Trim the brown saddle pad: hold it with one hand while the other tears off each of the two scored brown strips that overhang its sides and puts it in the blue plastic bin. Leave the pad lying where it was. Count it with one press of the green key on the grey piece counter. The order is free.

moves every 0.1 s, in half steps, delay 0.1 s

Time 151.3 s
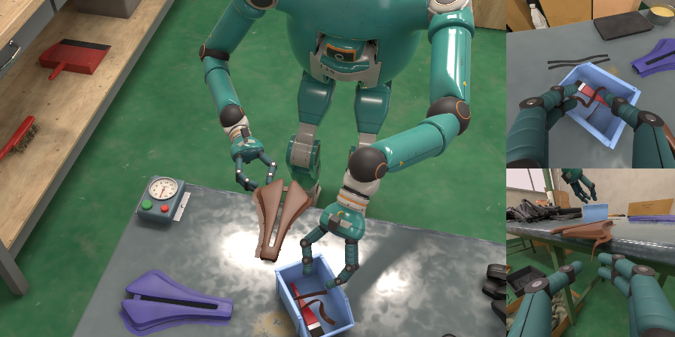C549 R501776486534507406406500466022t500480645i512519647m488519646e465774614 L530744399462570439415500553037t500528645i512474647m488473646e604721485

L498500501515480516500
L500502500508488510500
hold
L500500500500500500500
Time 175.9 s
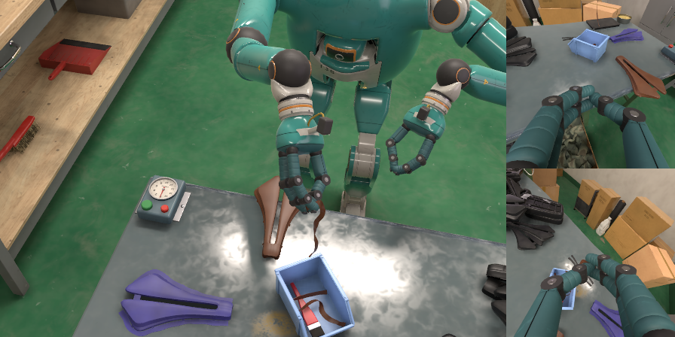C549 R523687400514553416419457460000t500498645i512501647m488502646e493692511 L575734460448557436422500563000t500507644i512498646m488497646e674728510

hold
hold
hold
hold
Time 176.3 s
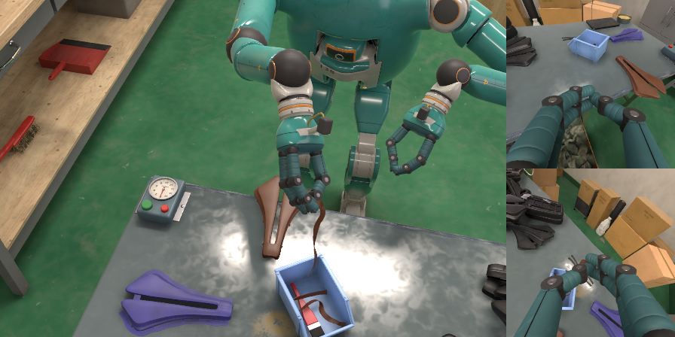C549 R523687400514553416419457460000t500498645i512501647m488502646e493692511 L575734460448557436422500563000t500507644i512498646m488497646e674728510

hold
hold
hold
hold
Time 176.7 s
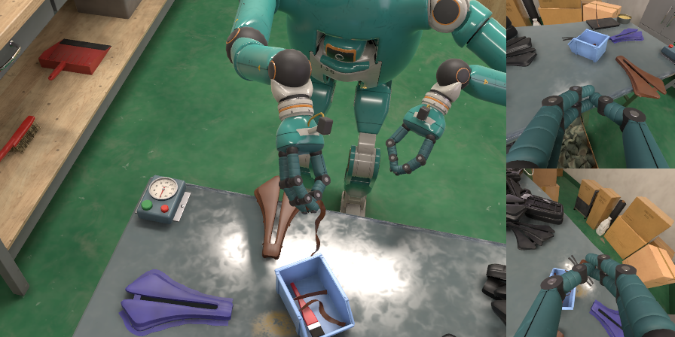C549 R523687400514553416419457460000t500498645i512501647m488502646e493692511 L575734460448557436422500563000t500507644i512498646m488497646e674728510

hold
hold
hold
hold
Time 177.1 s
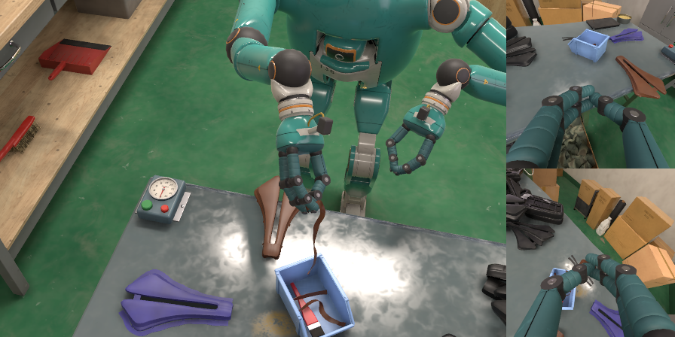C549 R523687400514553416419457460000t500498645i512501647m488502646e493692511 L575734460448557436422500563000t500507644i512498646m488497646e674728510

hold
hold
hold
hold
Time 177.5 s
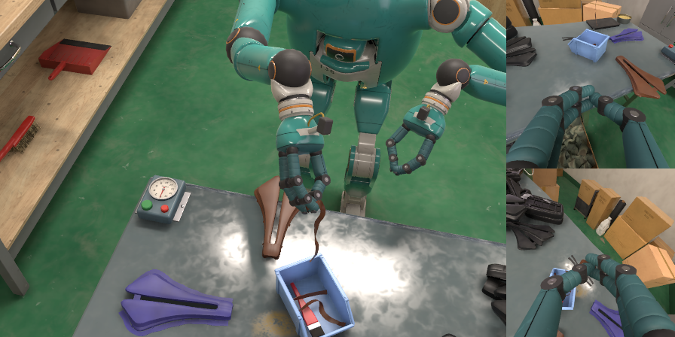C549 R523687400514553416419457460000t500498645i512501647m488502646e493692511 L575734460448557436422500563000t500507644i512498646m488497646e674728510

hold
hold
hold
hold
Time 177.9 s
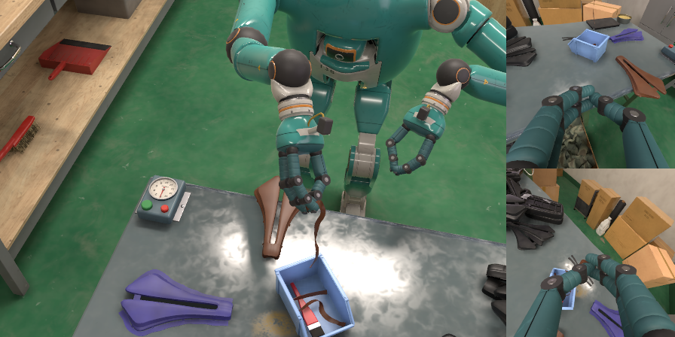C549 R523687400514553416419457460000t500498645i512501647m488502646e493692511 L575734460448557436422500563000t500507644i512498646m488497646e674728510

hold
hold
hold
hold
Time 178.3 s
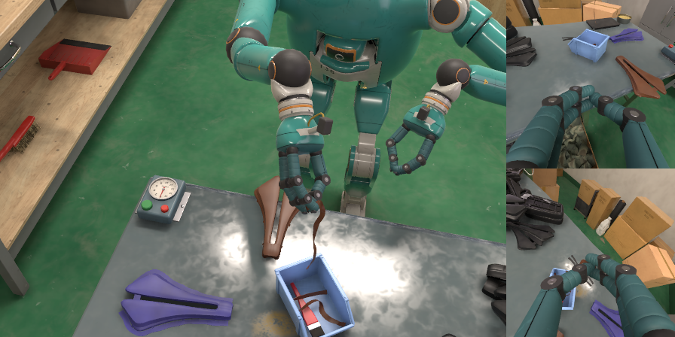C549 R523687400514553416419457460000t500498645i512501647m488502646e493692511 L575734460448557436422500563000t500507644i512498646m488497646e674728510

hold
hold
hold
hold
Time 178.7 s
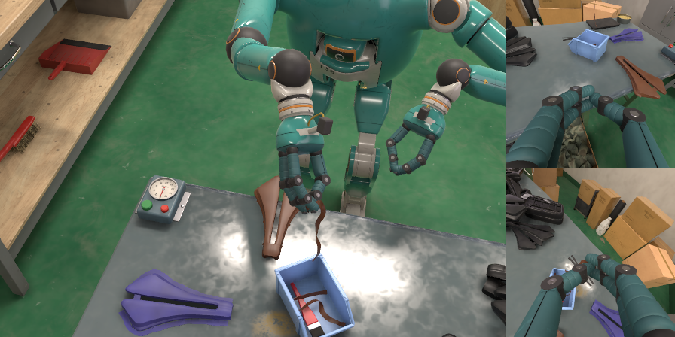C549 R523687400514553416419457460000t500498645i512501647m488502646e493692511 L575734460448557436422500563000t500507644i512498646m488497646e674728510

hold
hold
hold
hold
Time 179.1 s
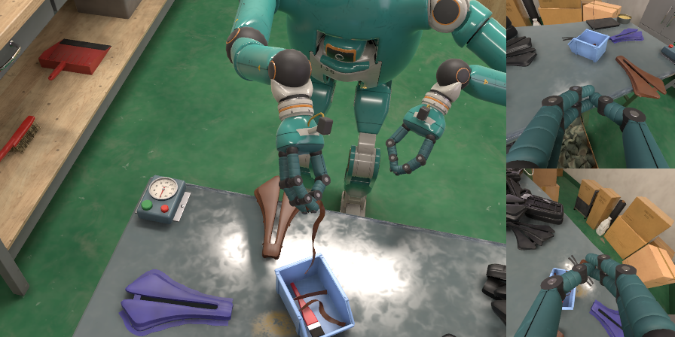C549 R523687400514553416419457460000t500498645i512501647m488502646e493692511 L575734460448557436422500563000t500507644i512498646m488497646e674728510

hold
hold
hold
hold
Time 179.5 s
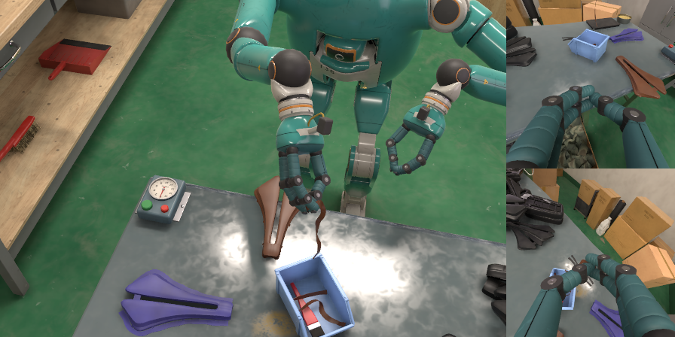C549 R523687400514553416419457460000t500498645i512501647m488502646e493692511 L575734460448557436422500563000t500507644i512498646m488497646e674728510

hold
hold
hold
hold
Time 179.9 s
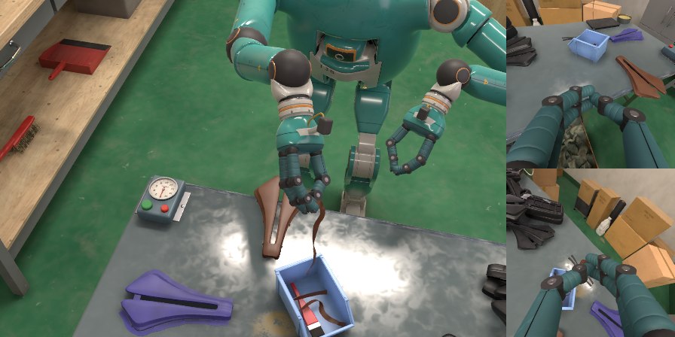C549 R523687400514553416419457460000t500498645i512501647m488502646e493692511 L575734460448557436422500563000t500507644i512498646m488497646e674728510

hold
hold
hold
hold
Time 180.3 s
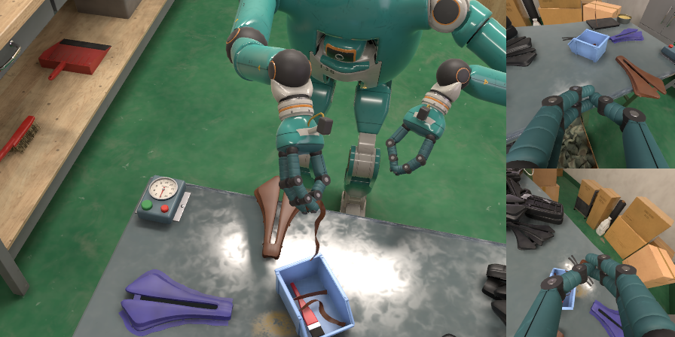C549 R523687400514553416419457460000t500498645i512501647m488502646e493692511 L575734460448557436422500563000t500507644i512498646m488497646e674728510

hold
hold
R502522499
R504546500503500501500 Lt500505501i500495501m500495501
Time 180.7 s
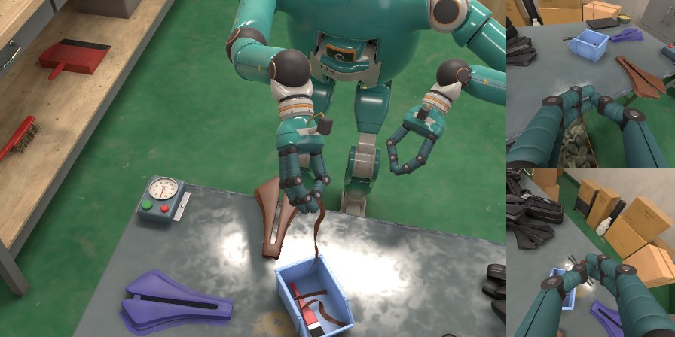C549 R523691400513553416419457460000t500498645i512501647m488502646e493694511 L576734460448557436422500563000t500507644i512498646m488497646e674728510

R504568500505500502500 L500500500t500519502i500481502m500481502
R506580500507500501500 Lt500524502i500467501m500473501
R506588500506500500500 Lt500526500i500474500m500471500
R504590500506500500500 Li500480499m500479499
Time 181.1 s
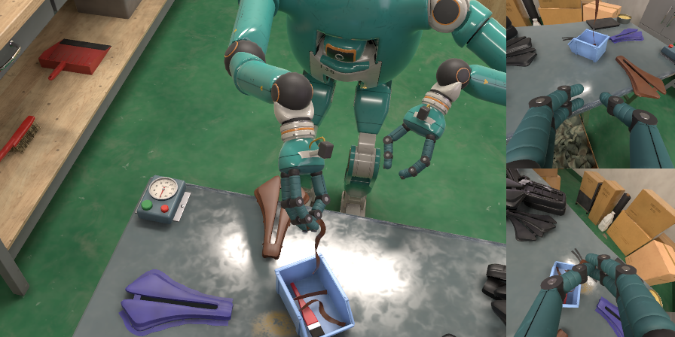C549 R524708400513557419419459458000t500498645i512501647m488503646e492704511 L576733460448557436422500563046t500533646i512469647m488470647e674728510

R503590501507500501500e491544506
R501588502507500501500e491538506 Lt500504500
R498588501507500501500
R498588501
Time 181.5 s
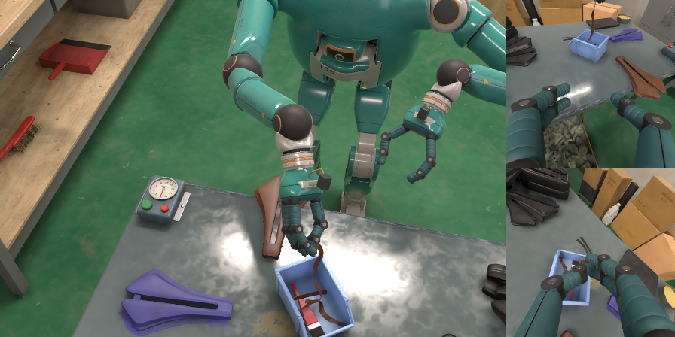C549 R525728400513561422420460456000t500498645i512501647m488503646e490713512 L576733460448557436422500563060t500539646i512462647m488462647e674728510

R496582502504500500500
R496572502506500500500
R498554501504500500500
R500538500503500501500
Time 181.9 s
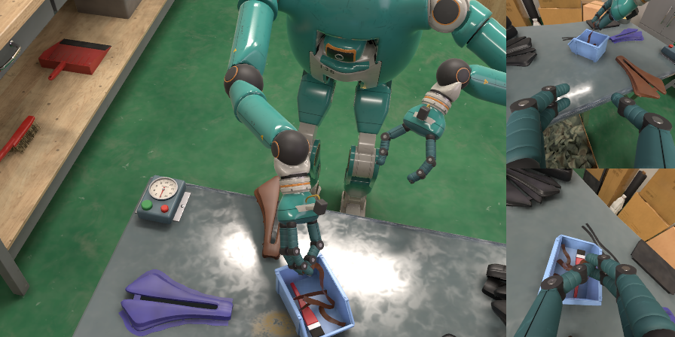C549 R524742400513563424420461455000t500498644i512501647m488503646e491720514 L576734460448557436422500563060t500539646i512462647m488462647e674728510

R498518501
hold
hold
hold
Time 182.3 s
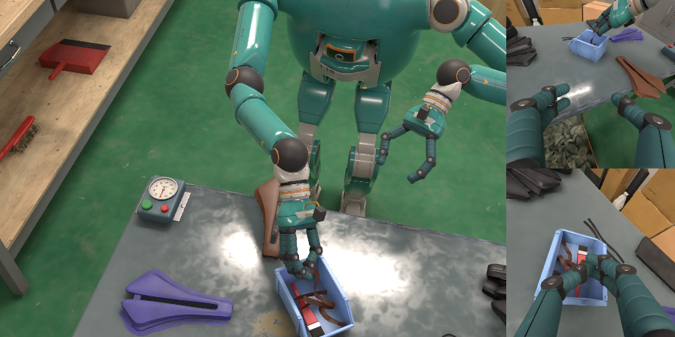C549 R524744401512564424420461455000t500498644i512501647m488503646e491722514 L576733460448557436422500563060t500539646i512462647m488462647e674728510

hold
R502500499505508491500t500527482i500478486m500478487
R502500499508518482500t500514490i500490492m500490493
R504498500509520479500t500490499i500512499m500510499
R503500501507520480500t500480501i500521500m500520500
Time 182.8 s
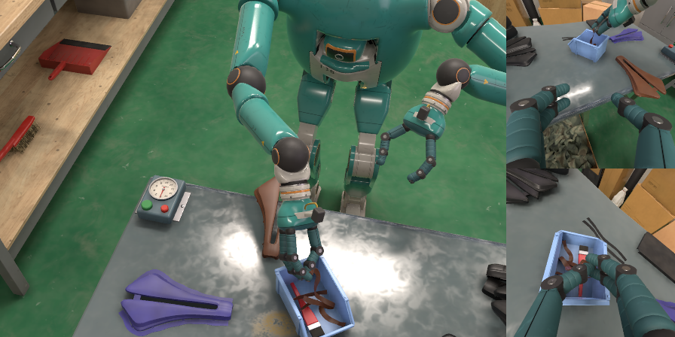C549 R524744400512565425413470460000t500499644i512502646m488504646e493720513 L576734460448557436422500563060t500539646i512462647m488462647e674728510

R503500501507522480500t500472503i500521501m500524502
R500502500509522479500t500475502i500523501m500519501
R502500499508522477500t500489500i500512500m500509500
R503500501509520479500t500498500i500505500m500502500
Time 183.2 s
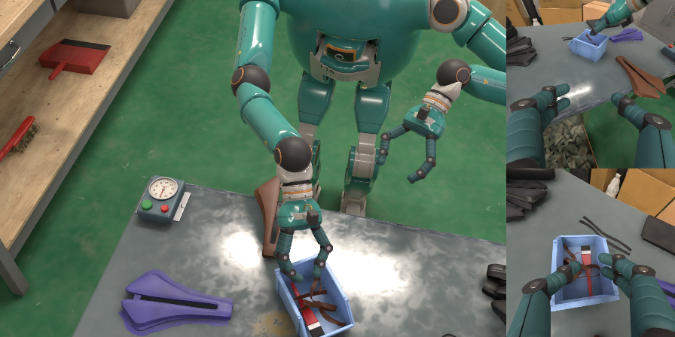C549 R524744400511568428404487473038t500471645i512525646m488527647e496719513 L576733460448557436422500563060t500539646i512462647m488462647e674728510

R503500501507520480500
R502500499507522480500
R503502501509522479500
R503500501507520480500
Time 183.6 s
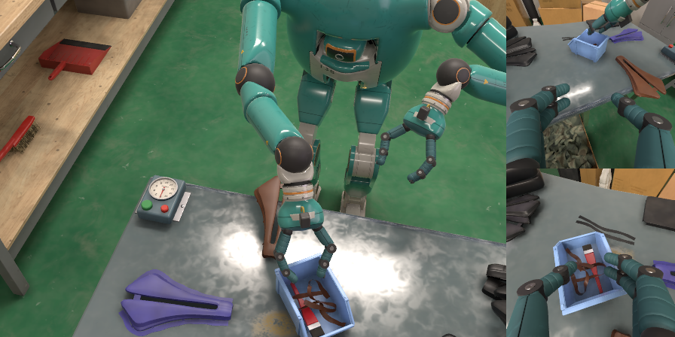C549 R525744401511571430401504489039t500471645i512527646m488527647e499717512 L575733460448557436422500563060t500539646i512462647m488462647e674728510

R500500500504512488500
hold
hold
hold
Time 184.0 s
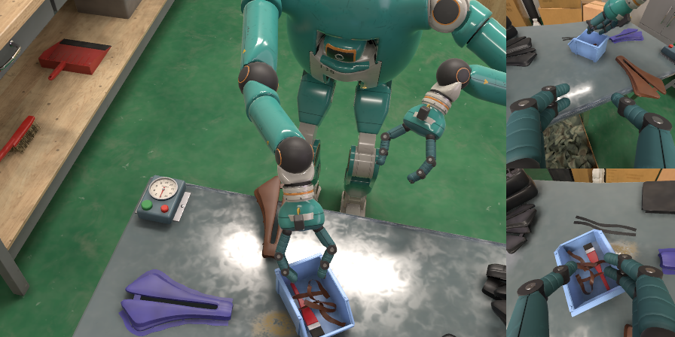C549 R525744401511572431401512496039t500472645i512527646m488527647e499717512 L576733460448557436422500563060t500539646i512462647m488462647e674728510

R499486507498488501500t500492500i500508500m500509500
R496472517496474502500t500483500i500517500m500517500
R491470525496468502500t500476500i500524500m500524500
R489478531496466502500t500475500i500527500m500527500e448520515
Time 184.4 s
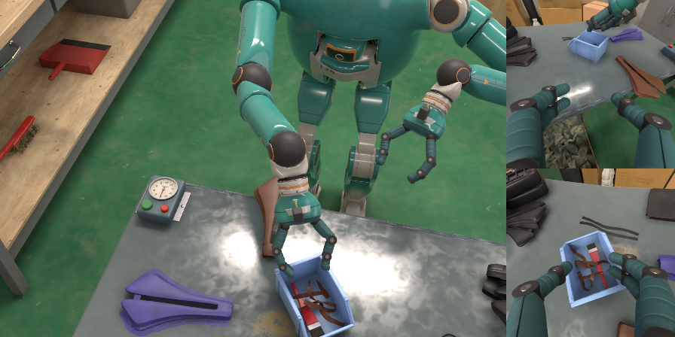C549 R524739405523570433403510478077t500452646i512546647m488546647e493719513 L576733460448557436423500563060t500539646i512462647m488462647e674728510

R487482538494466500500t500480500i500521500m500521500e441524515
R486486545494464500500t500487499m500512499
R484492552494464500500
R484498556494464502500
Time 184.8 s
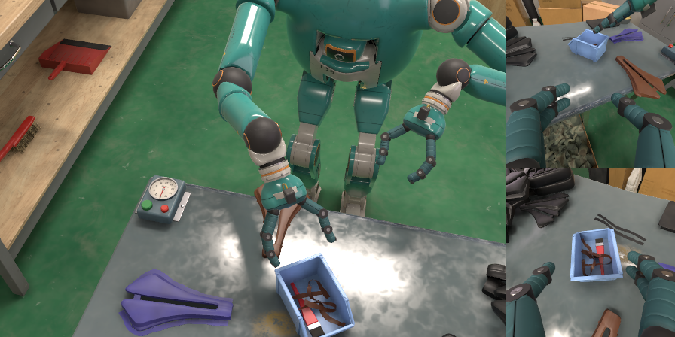C549 R521736416539567437412507453109t500436645i512562647m488562647e481726518 L576733460448557436423500563060t500539646i512462647m488462647e674728510

R482504561496464502500t500499500m500501500
R479508565496466500500
R478510563496466500500
R481512560496464502500
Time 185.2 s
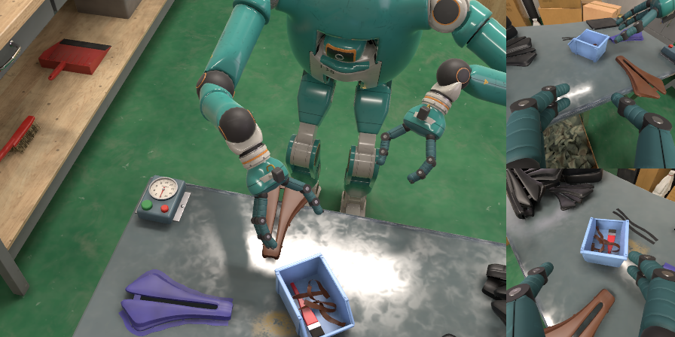C549 R517738428552566445425504434110t500435645i512562647m488563647e470733525 L575733460448557436423500563060t500539646i512462647m488462647e674728510

R481514560494464502500
R483518559494464500500
R483522554496466500500
R484524552496466502500
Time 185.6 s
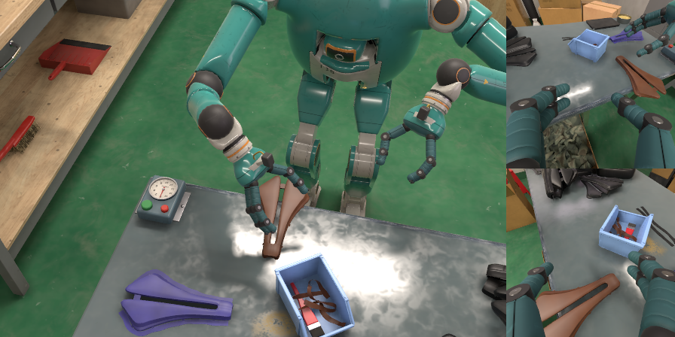C549 R513742443565564460448499415110t500435645i512562647m488563647e464738531 L576733460448557436423500563060t500539646i512462647m488462647e674728510

R488526546496464502500
R490530543496464500500
R491532536494466500500
R491534532494468502500
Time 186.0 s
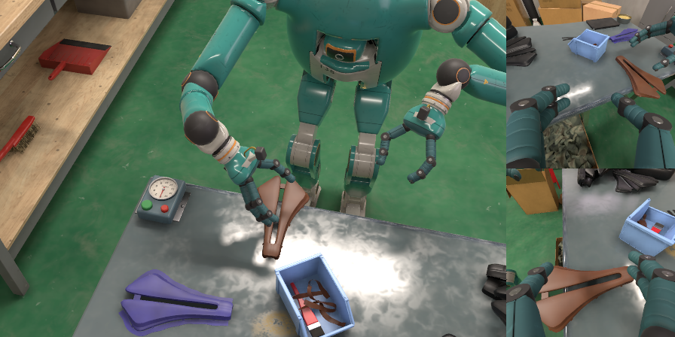C549 R511748451572564473469496405110t500435645i512562647m488563647e461741535 L576734460448557436422500563060t500539646i512462647m488462647e674728510

R495532526496472502500
R497528519498476501500
R499522513498482501500
R499516509498490501500
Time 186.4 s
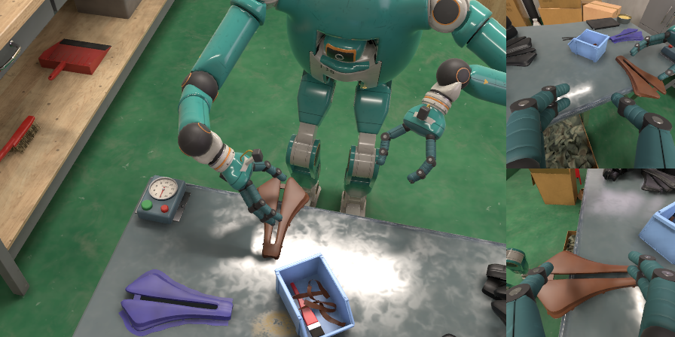C549 R511754456575564485487493401110t500435645i512562647m488563647e461742535 L576734460448557436422500563060t500539646i512462647m488462647e674728510

R500508504500496500500
R500502500500498500500
hold
hold
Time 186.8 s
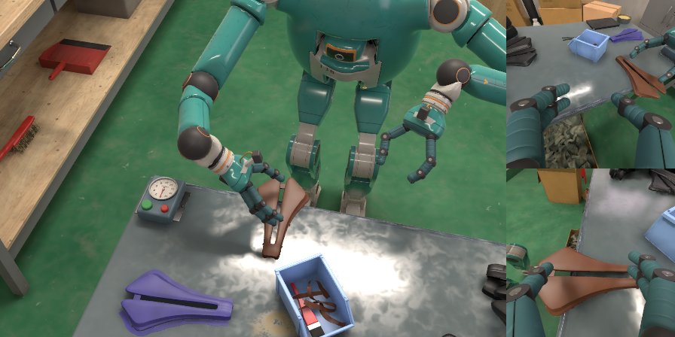C549 R511755456576564487489492401110t500435645i512562647m488563647e462742535 L576733460448557436422500563060t500539646i512462647m488462647e674728510

R501512497
R500524494
R499528492
R501526493
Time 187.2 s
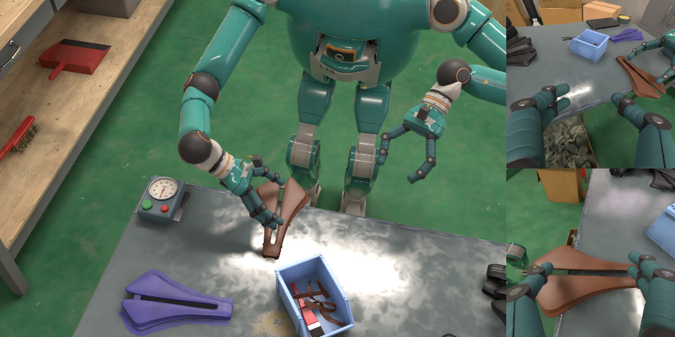C549 R510759455576564487489493401110t500435645i512562647m488563647e463743535 L576734460448557436422500563060t500539646i512462647m488462647e674728510

R502524495
R499520498
R498518501
R498516501
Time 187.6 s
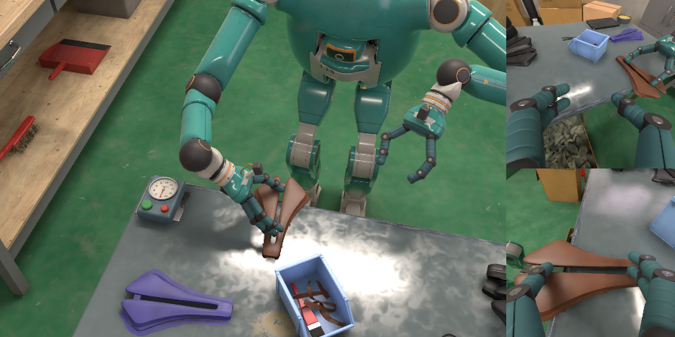C549 R511763455576564486489492401110t500435645i512562647m488563647e463744535 L576733460448557436422500563060t500539646i512462647m488462647e674728510

R486516497501508502500
R469516493503516501500t500501500
R456516492503524501500
R449516491503528501500
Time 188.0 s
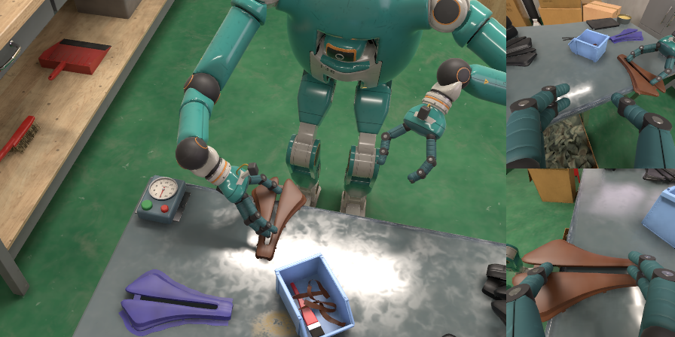C549 R506763453575563478479491403110t500435645i512562647m488563647e461746538 L576733460448557436423500563060t500539646i512462647m488462647e674728510

R444516490503530503500
R442516491503530503500t500502501
R446516494503530501500t500502501
R446516496503530501500
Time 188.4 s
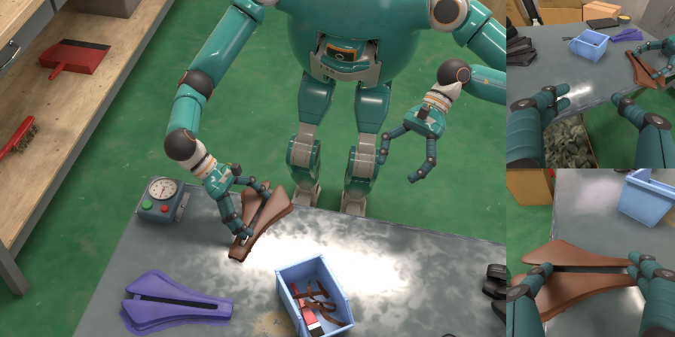C549 R495763451568563463459491409110t500435645i512562647m488562647e456748544 L576733460448557436423500563060t500539646i512462647m488462647e674728510

R447516498503530501500
R447516498503532501500t500502501
R449516501503532501500t500503501m500501500
R450516503503530501500
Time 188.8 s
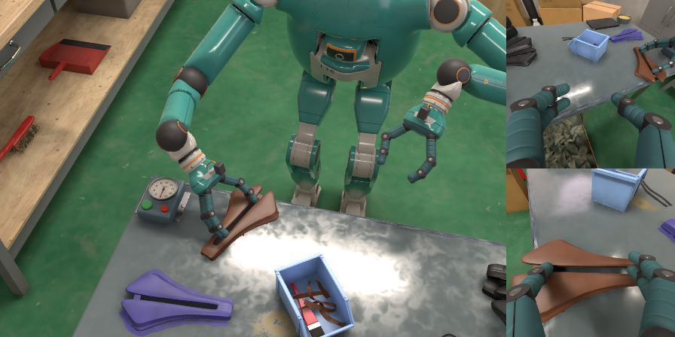C549 R484763450557563447438492422110t500435646i512562647m488563647e452750551 L576733460448557436423500563060t500539646i512462647m488462647e674728510

R448516504503530503500
R450516505505530502500
R461516505503524501500
R472514505503518501500m500501500
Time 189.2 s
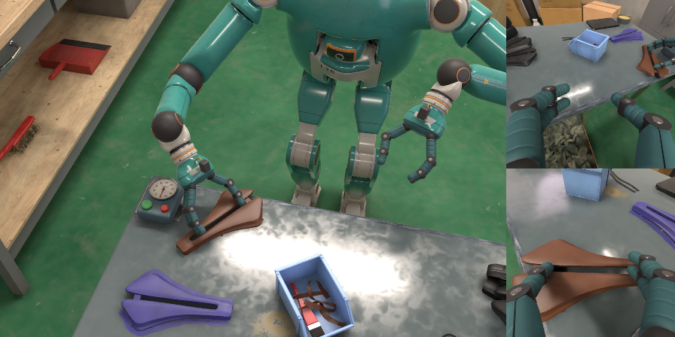C549 R476763451547563439425492434110t500436646i512562647m488563647e449752557 L576733460448557436423500563060t500539646i512462647m488462647e674728510

R482498503
R490480502
R497464499t500502500e487480495
R500458500t500499500
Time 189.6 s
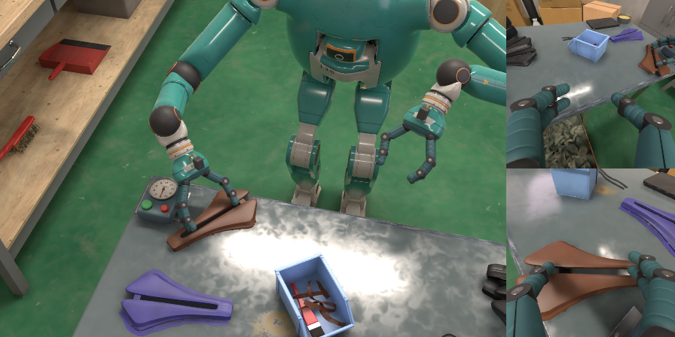C549 R473758451544564438423492437108t500438646i512562647m488564647e447750557 L575733460448557436422500563060t500539646i512462647m488462647e674728510

R500472500
Rm500499500
hold
hold
R493484503499514498500
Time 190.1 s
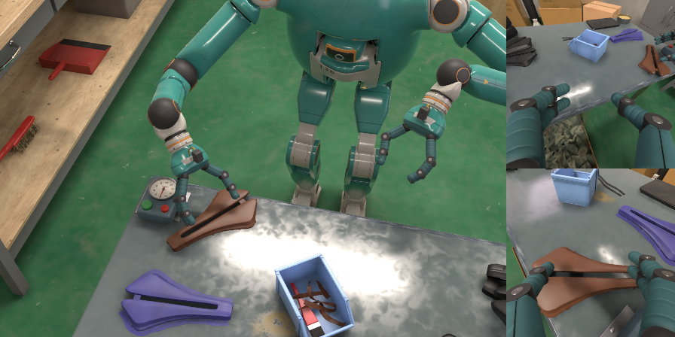C549 R473755451545564438423492437109t500436646i512562647m488563647e446748556 L576733460448557436422500563060t500539646i512462647m488462647e674728510

R484468504501528497500
R475466508501534497500
R470474510501534497500
R460480514500534496500
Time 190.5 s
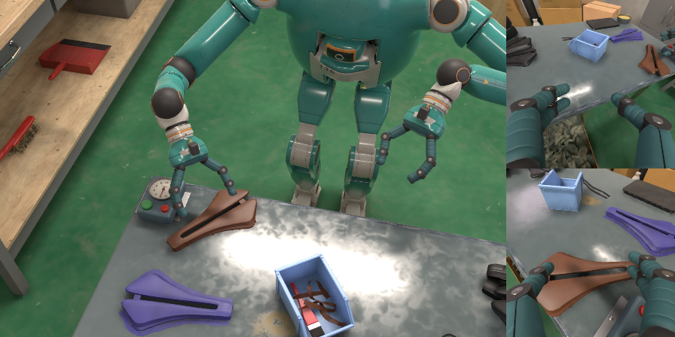C549 R468749452530564429410495456109t500436646i512562647m488563647e444747559 L576733460448557436422500563060t500539646i512462647m488462647e674728510

R454486514500532496500
R452492515501532497500
R452498515501534497500
R458506513501532497500
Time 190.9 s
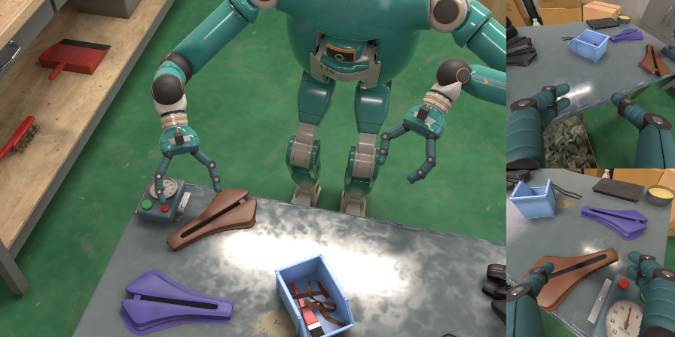C549 R457747456514563424402498480109t500436646i512563647m488563647e442748564 L576733460448557436422500563060t500539646i512462647m488462647e674728510

R467512509501530497500
R479514506502524499500
R488512503502516499500
R494508502
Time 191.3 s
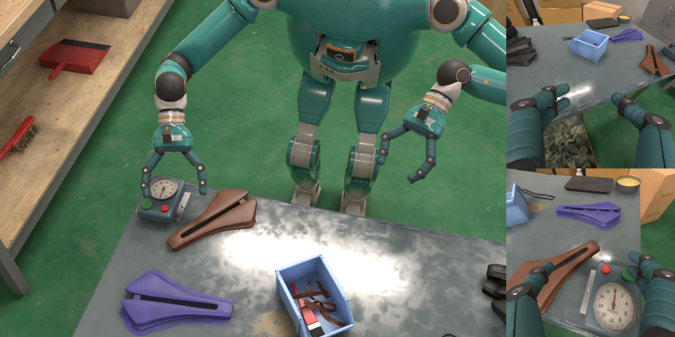C549 R452749457502564423400499497109t500436646i512563647m488563647e443750566 L576733460448557436422500563060t500539646i512462647m488462647e674728510

hold
hold
hold
R500512494
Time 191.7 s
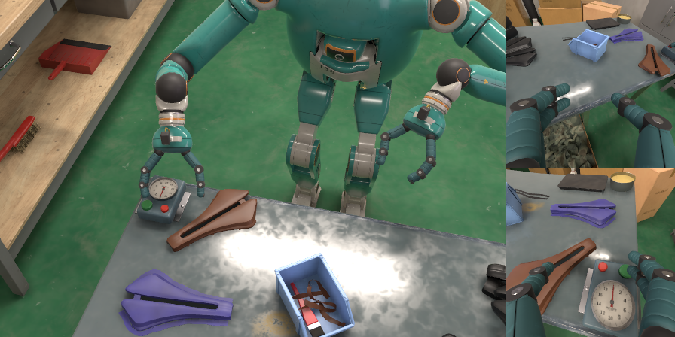C549 R451750457501564423400500499109t500436646i512563647m488563647e443750566 L576733460448557436422500563060t500539646i512462647m488462647e674728510

R500524489
R501526493
R499520498
R498518501
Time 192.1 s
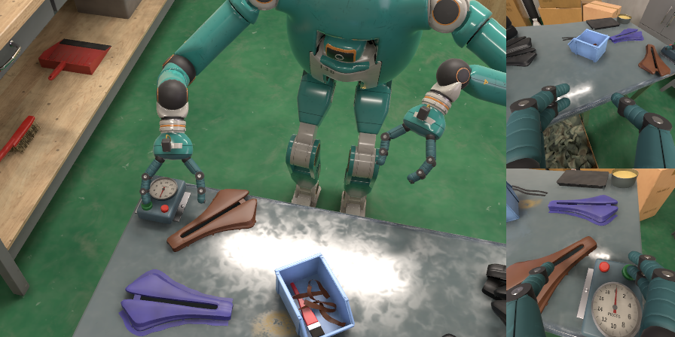C549 R451754456501564423400500499109t500436646i512563647m488563647e444752566 L576733460448557436422500563060t500539646i512462647m488462647e674728510

R500518500
Rm500501500
R500506500
R500492500t500500499
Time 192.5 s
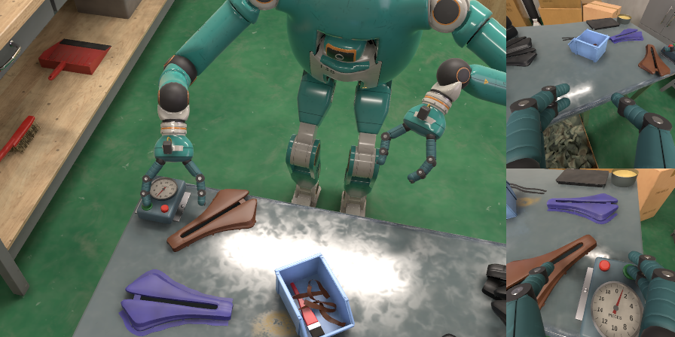C549 R451755456500564423400499499109t500436646i512563647m488563647e444753567 L576733460448557436422500563060t500539646i512462647m488462647e674728510

R500474500
R500462500
R500460500
R498474501
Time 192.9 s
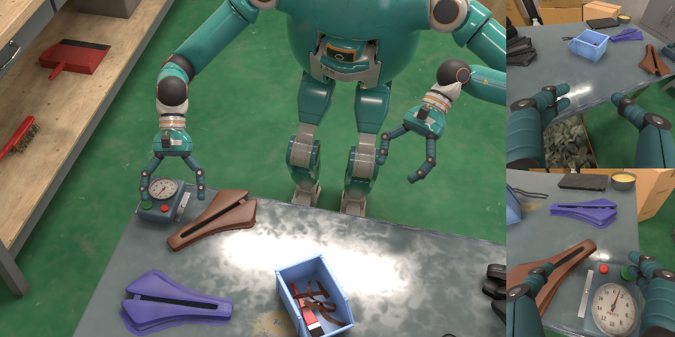C549 R451749456501564423400499499109t500436645i512563647m488563647e443750564 L576733460448557436422500563060t500539646i512462647m488462647e674728510

hold
R500500500
hold
R503496503
R508472520497498499500
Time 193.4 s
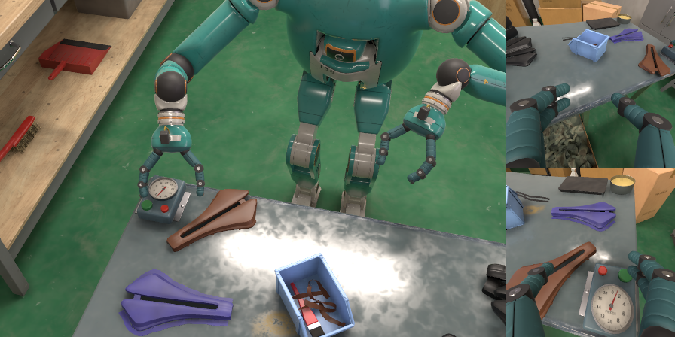C549 R452747457501564423400500498110t500436645i512563647m488563647e443749564 L575734460448557436422500563060t500539646i512462647m488462647e674728510

R516448539494496500500
R521440552494496500500
R523442556494496500500
R526446559493496499500
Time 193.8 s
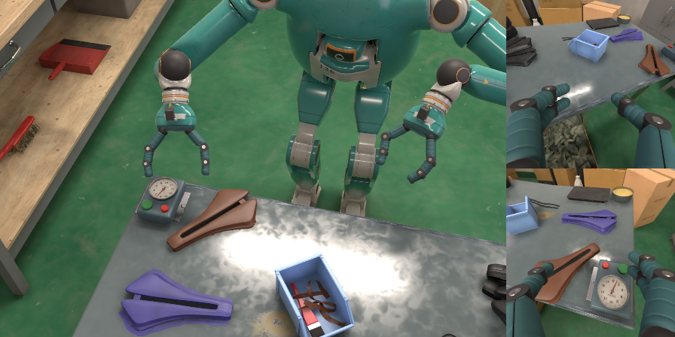C549 R456735467503560420400499496110t500436645i512563647m488563647e440748569 L576733460448557436423500563060t500539646i512462647m488462647e674728510

R526452559495496498500
R522462549496496500500
R516474534
R508488519
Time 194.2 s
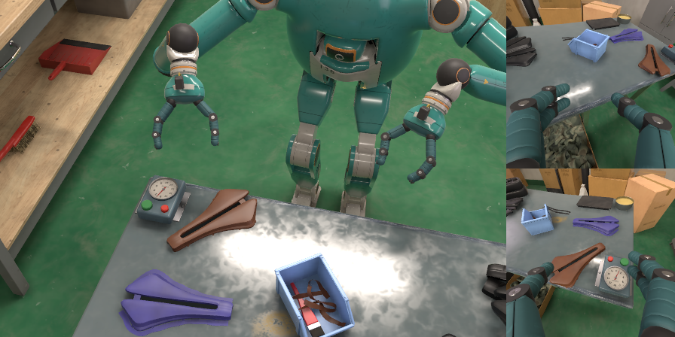C549 R461727478505557418400499494110t500436645i512563647m488563647e438747573 L576733460448557436423500563060t500539646i512462647m488462647e674728510

hold
hold
hold
hold
